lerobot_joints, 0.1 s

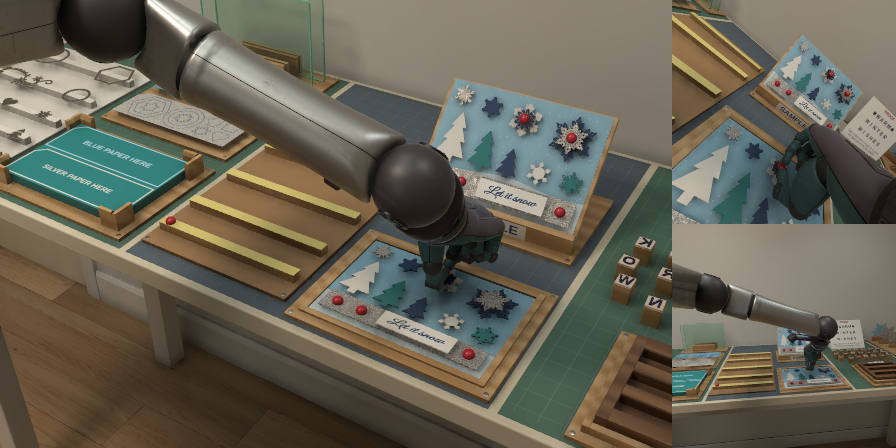R joints 38 100 -74 66 135 73 -98, 366 -565 11, 6 -2 -100, 93 -36 6, 1, tips 18 34 106, 18 57 108, 7 45 62, -10 43 56, -22 42 51. Torso joints 812. Base. Camera -425 -612 644, 80 18 -58, 21 -98 -2
{"j1.pos": 38.2, "j2.pos": 99.8, "j3.pos": -74.2, "j4.pos": 65.7, "j5.pos": 135.5, "j6.pos": 73.0, "j7.pos": -98.3, "grip.pos": 2, "thumb_x.pos": 17.6, "thumb_y.pos": 34.3, "thumb_z.pos": 106.3, "index_x.pos": 18.5, "index_y.pos": 56.7, "index_z.pos": 107.9, "middle_x.pos": 6.8, "middle_y.pos": 44.8, "middle_z.pos": 62.4, "ring_x.pos": -10.1, "ring_y.pos": 43.2, "ring_z.pos": 55.8, "little_x.pos": -21.9, "little_y.pos": 41.9, "little_z.pos": 51.3, "t1.pos": 811.8, "forward.pos": 0.0, "left.pos": 0.0, "turn_left.pos": 0.0}

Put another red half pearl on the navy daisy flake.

{"j1.pos": 38.2, "j2.pos": 100.1, "j3.pos": -74.0, "j4.pos": 65.4, "j5.pos": 135.6, "j6.pos": 72.6, "j7.pos": -98.5, "grip.pos": 0, "thumb_x.pos": 18.0, "thumb_y.pos": 40.0, "thumb_z.pos": 103.6, "index_x.pos": 19.5, "index_y.pos": 52.7, "index_z.pos": 105.9, "middle_x.pos": 6.8, "middle_y.pos": 44.8, "middle_z.pos": 62.3, "ring_x.pos": -10.2, "ring_y.pos": 43.5, "ring_z.pos": 55.5, "little_x.pos": -21.3, "little_y.pos": 41.2, "little_z.pos": 51.5, "t1.pos": 811.8, "forward.pos": -0.2, "left.pos": 0.1, "turn_left.pos": 0.0}
